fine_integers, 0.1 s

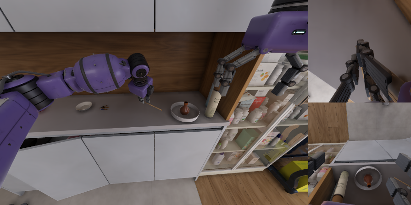R 501 -186 300, 0 0 -100, 0 100 0, 128. L 694 170 111, 44 11 -89, 86 -32 39, 4. Camera 209 16 436, 81 15 -56, 18 -98 0
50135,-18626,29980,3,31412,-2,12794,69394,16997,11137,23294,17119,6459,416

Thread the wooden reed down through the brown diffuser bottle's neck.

50136,-18634,29980,3,31405,4,12796,69877,14336,12637,23676,14348,8452,0
